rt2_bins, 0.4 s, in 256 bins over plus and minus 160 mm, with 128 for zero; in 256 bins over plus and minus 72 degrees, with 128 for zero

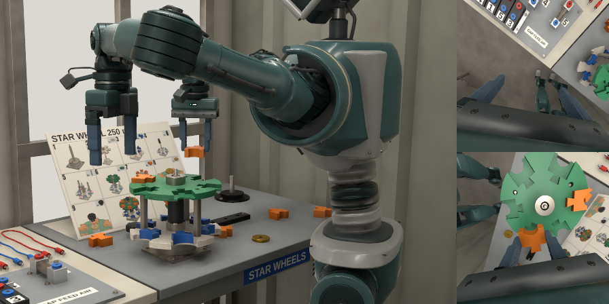R 393 -98 261, 0 -1 -100, 97 23 -1, 47. L 378 300 311, 0 1 -100, 1 -100 -1, 110. Base. Camera -240 1282 527, 36 -91 -18, -93 -37 1

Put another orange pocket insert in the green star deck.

0 161 202 117 128 128 84 172 128 128 128 128 128 128 0 128 128 128
